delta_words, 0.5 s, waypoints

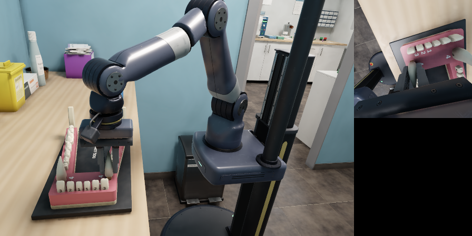R -135 367 482, 0 100 0, -98 0 -19, 18. Base. Camera 453, 3 42 91, 100 -8 0

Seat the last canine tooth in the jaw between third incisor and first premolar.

R down 11 close 18 B500500500
